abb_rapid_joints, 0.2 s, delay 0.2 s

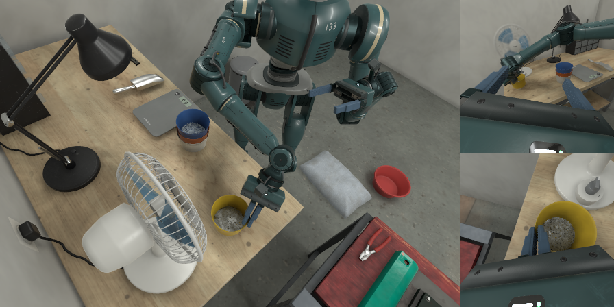R joints 90 17 -105 69 -127 73 81, 666 -149 80, 57 -31 -76, -34 -93 13, 5. L joints 15 9 -3 143 -111 76 -38, 362 40 279, 40 -92 -7, -87 -35 -36, 110. Torso joints 445. Camera 926 -249 781, -57 4 -82, -6 99 9
T_ROB_R: MoveAbsJ [89.5,17.0,-105.0,69.4,-126.9,72.9,80.7], vmax, fine, tool0;
T_ROB_R: g_MoveTo 5.3;
T_ROB_L: MoveAbsJ [14.7,9.4,-3.1,143.2,-110.7,76.3,-38.0], vmax, fine, tool0;
T_ROB_L: g_MoveTo 110.0;
Set_torso [444.6];

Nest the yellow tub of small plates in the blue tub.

T_ROB_R: MoveAbsJ [97.6,28.2,-105.1,90.7,-123.6,84.7,90.0], vmax, fine, tool0;
T_ROB_R: g_MoveTo 0.0;
T_ROB_L: MoveAbsJ [14.9,9.4,-3.1,143.1,-110.6,76.4,-37.9], vmax, fine, tool0;
Set_torso [443.6];
